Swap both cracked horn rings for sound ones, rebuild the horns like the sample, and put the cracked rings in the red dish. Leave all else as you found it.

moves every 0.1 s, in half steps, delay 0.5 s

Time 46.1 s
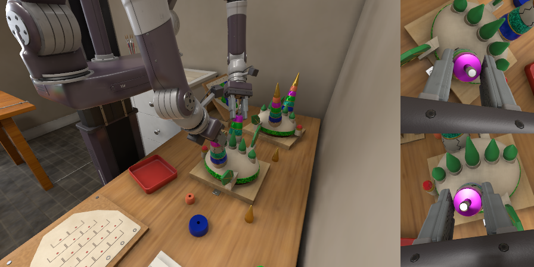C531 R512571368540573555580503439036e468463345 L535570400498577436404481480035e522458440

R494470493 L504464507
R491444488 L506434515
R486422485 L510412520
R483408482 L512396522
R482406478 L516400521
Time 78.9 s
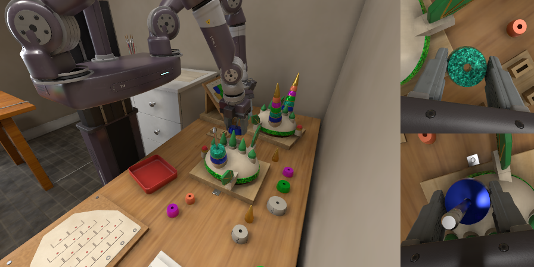C531 R533585400515597516580498440053e487470383 L554594453510588454402500478047e529477473

hold
hold
hold
hold
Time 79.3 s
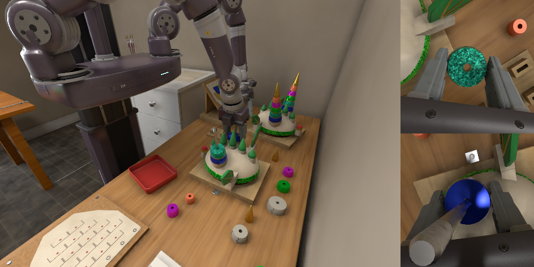C531 R532590399516597516580497440053e488474382 L554594453510588454402500478047e529477473

hold
R498482501 L498496499
R499460502 L497490497
R500430506 L494482493
R500406508 L491476488
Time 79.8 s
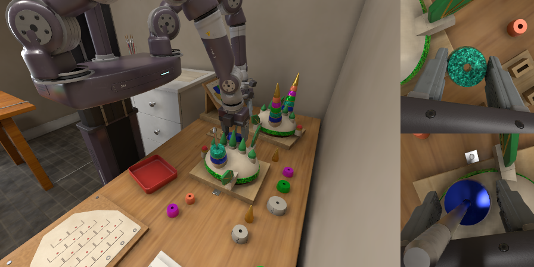C531 R533590399515597516580497439068e488474382 L554594453510588454402500478047e529477473

R501392504 L489468484
R500394494500502500489 L489462482
R501426456503506497500 L488456480
R501464419505510495500 L490454478
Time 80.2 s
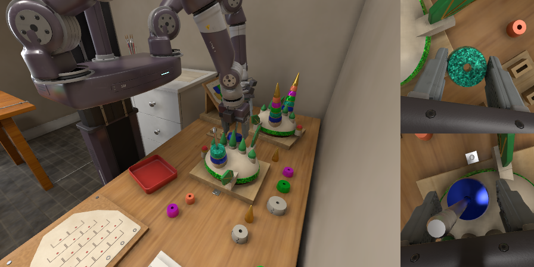C531 R533585400516597516580497439068e488471382 L554593453510588454402500478047e528476472

R501498396507510494500 L489452476
R501514388507510494500 L487452476
R499520388507512494500 L487454475499500502500
R499520390504512493500 L486456473497500503500
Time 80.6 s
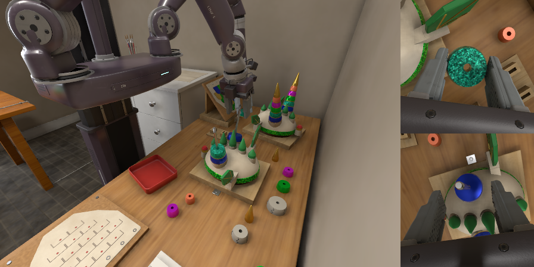C531 R534564400517597516579497439057e482455382 L552587450511588454402501478047e527470470

R499520390504512493500 L483458469495500504500
R499520390506512492500 L482460465493500504500
R497520389506512492500 L481464462493500504500
R499520388505512495500 L480466458491500505500
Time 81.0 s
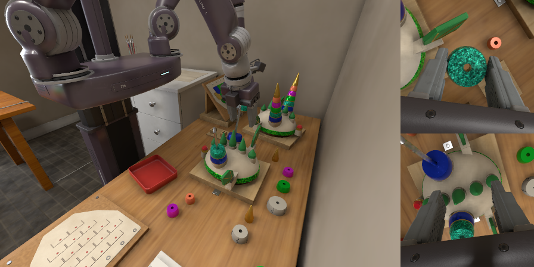C531 R534564378522596520574497433057e480452369 L550577445511588455402500478047e523461466

R499520388505512495500 L478468456489502505500
R499520388505512495500 L478470456489502505500
R497520391507512494500 L478470456489500507500
R497520391507512494500 L478472456489500507500
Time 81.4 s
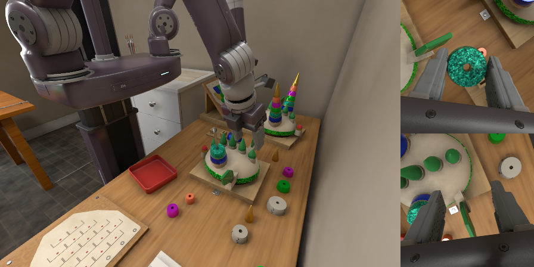C531 R534569355528593522568497426057e479457354 L547569438508587452403497478047e520454462

R499526390505512495500 L480470456489500505500
R498536395505510495500 L478472456489500505500
R498554407503508495500 L479472460489500507500
R497572422501506498500 L482476464489500507500
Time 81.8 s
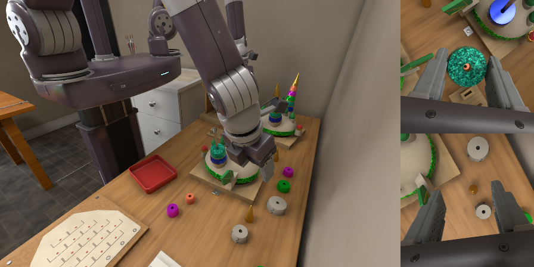C531 R534573332533591524561498421057e477464339 L543563429505584446403492479047e518449458

R500586438 L486480471491500505500
R501588450 L488484478
R499570467 L490488486496500501500
R499546480 L494492491
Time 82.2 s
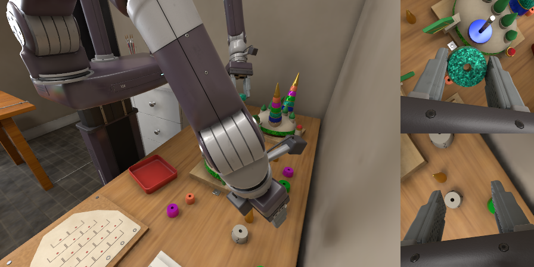C531 R534580310539589526555500417057e475475325 L539557420501580440403486479047e515446454

R499522490
L498498501498500501500
R501498502 L498498501
hold
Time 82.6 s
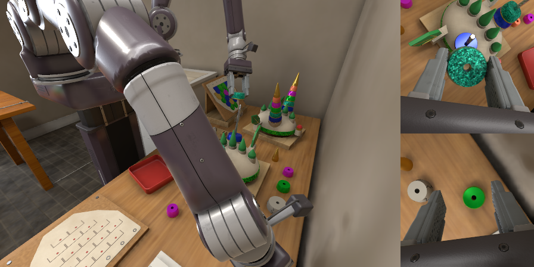C531 R534598298539588526554501416057e474496316 L536553414499577436404483480047e514444451

hold
hold
R499500502 L501496487
R499504504 L505496472502500499500
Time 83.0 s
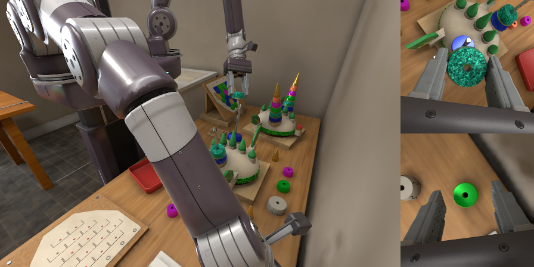C531 R534602296540588525554500416057e473504315 L536553413499576435404482480047e513443451

R500510506 L508496461
R500516506 L508498461
R498522509 L503506472
R498528509 L498516486
